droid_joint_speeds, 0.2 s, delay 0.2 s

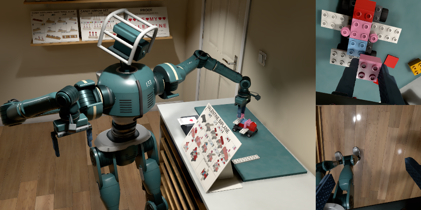R joints 135 80 -104 114 -69 114 -141, 330 -380 417, 0 0 -100, -2 -100 0, 110. L joints 77 118 -107 76 104 -64 -29, 106 719 136, 1 -1 -100, 29 -96 1, 30. Torso joints 471. Base. Camera 1366 -686 1136, -75 48 -46, 53 85 1

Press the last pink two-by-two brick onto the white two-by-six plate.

[0.00, 0.01, 0.00, 0.00, 0.00, 0.00, 0.00, 0.00, 0.10, -0.07, -0.26, -0.10, 0.08, 0.15, -0.08, 0.81, 0.000, 0.000, 0.000, 0.00]
